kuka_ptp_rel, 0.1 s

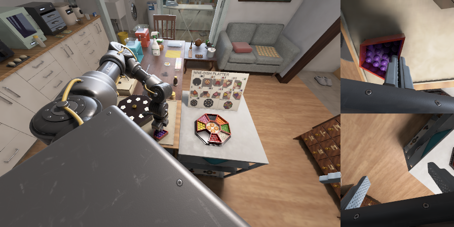R joints 121 49 -119 120 -76 15 158, 454 -344 364, 0 0 -100, 0 100 0, 110. L joints 80 51 -116 132 -68 -26 93, 326 317 140, 0 0 -100, 97 26 0, 2. Torso joints 822. Base. Head 41 54. Camera 105 48 768, 44 39 -81, 66 -75 0

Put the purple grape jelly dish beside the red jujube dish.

R: PTP_REL {A1 0.03, A2 0.05, A3 0.00, A4 0.04, A5 -0.01, A6 0.00, A7 -0.02}
L: PTP_REL {A1 1.77, A2 0.16, A3 0.43, A4 1.75, A5 -1.43, A6 1.43, A7 1.90}
L: GRIP(0.0)
